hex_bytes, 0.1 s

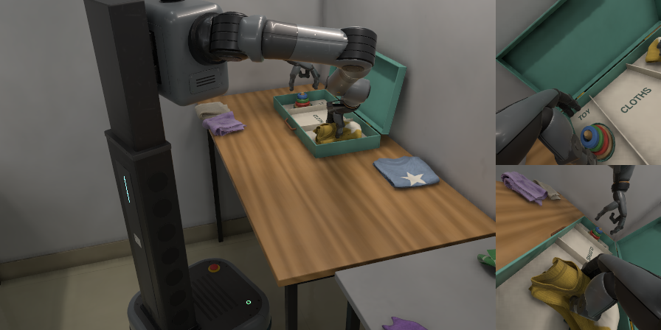R 271 694 1455, 1 100 1, -24 0 97, 23, tips 18 33 121, 26 70 124, 6 76 124, -16 84 121. L 190 628 1767, 0 100 0, -99 0 -17, 79, tips 17 1 123, 28 -95 125, 6 -95 125, -13 -40 67. Base. Camera 725, -3 48 88, 100 5 0

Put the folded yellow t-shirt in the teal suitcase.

800800800800800800BF37FF7F180D8077F18028008008008127B98018008008008008008002B2800800800800800800800800800800800800800800800
